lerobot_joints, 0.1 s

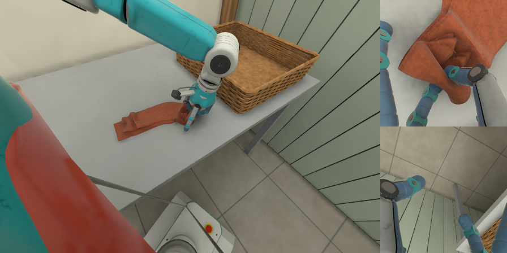R joints 64 60 -66 116 82 -87 16, 403 -239 259, 0 -1 -100, 62 78 0, 60, tips 0 -37 124, 96 0 109, 0 36 123, -92 0 112. L joints 51 33 -81 84 57 -83 -7, 395 224 29, -7 27 -96, -28 92 28, 2, tips 0 10 122, 75 0 122, 0 -6 119, -76 0 122. Torso joints 579. Base. Head 37 54. Camera 134 44 383, 46 35 -81, 60 -80 0
{"right_j1.pos": 64.2, "right_j2.pos": 60.1, "right_j3.pos": -66.0, "right_j4.pos": 115.5, "right_j5.pos": 81.8, "right_j6.pos": -87.3, "right_j7.pos": 16.1, "right_grip.pos": 47, "right_thumb_x.pos": 0.0, "right_thumb_y.pos": -36.6, "right_thumb_z.pos": 123.7, "right_index_x.pos": 96.1, "right_index_y.pos": 0.0, "right_index_z.pos": 108.6, "right_middle_x.pos": 0.0, "right_middle_y.pos": 36.4, "right_middle_z.pos": 123.3, "right_ring_x.pos": -92.0, "right_ring_y.pos": 0.0, "right_ring_z.pos": 112.2, "left_j1.pos": 50.7, "left_j2.pos": 33.3, "left_j3.pos": -80.8, "left_j4.pos": 83.9, "left_j5.pos": 57.1, "left_j6.pos": -83.5, "left_j7.pos": -7.1, "left_grip.pos": 2, "left_thumb_x.pos": 0.0, "left_thumb_y.pos": 9.6, "left_thumb_z.pos": 121.9, "left_index_x.pos": 75.5, "left_index_y.pos": 0.0, "left_index_z.pos": 121.7, "left_middle_x.pos": 0.0, "left_middle_y.pos": -5.9, "left_middle_z.pos": 119.1, "left_ring_x.pos": -75.5, "left_ring_y.pos": 0.0, "left_ring_z.pos": 121.7, "t1.pos": 579.3, "forward.pos": 0.0, "left.pos": 0.0, "turn_left.pos": 0.0, "pan.pos": 37.2, "tilt.pos": 54.3}

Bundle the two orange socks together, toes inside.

{"right_j1.pos": 64.2, "right_j2.pos": 60.1, "right_j3.pos": -66.0, "right_j4.pos": 115.6, "right_j5.pos": 81.8, "right_j6.pos": -87.3, "right_j7.pos": 16.2, "right_grip.pos": 47, "right_thumb_x.pos": 0.0, "right_thumb_y.pos": -36.6, "right_thumb_z.pos": 123.8, "right_index_x.pos": 96.2, "right_index_y.pos": 0.0, "right_index_z.pos": 108.4, "right_middle_x.pos": 0.0, "right_middle_y.pos": 36.3, "right_middle_z.pos": 123.4, "right_ring_x.pos": -96.0, "right_ring_y.pos": 0.0, "right_ring_z.pos": 108.2, "left_j1.pos": 48.7, "left_j2.pos": 38.1, "left_j3.pos": -78.5, "left_j4.pos": 89.2, "left_j5.pos": 57.4, "left_j6.pos": -78.7, "left_j7.pos": -8.1, "left_grip.pos": 0, "left_thumb_x.pos": 0.0, "left_thumb_y.pos": -11.5, "left_thumb_z.pos": 106.7, "left_index_x.pos": 76.0, "left_index_y.pos": 0.0, "left_index_z.pos": 121.8, "left_middle_x.pos": 0.0, "left_middle_y.pos": 19.1, "left_middle_z.pos": 98.3, "left_ring_x.pos": -75.6, "left_ring_y.pos": 0.0, "left_ring_z.pos": 121.6, "t1.pos": 579.3, "forward.pos": -0.3, "left.pos": 0.0, "turn_left.pos": 0.0, "pan.pos": 37.2, "tilt.pos": 54.3}
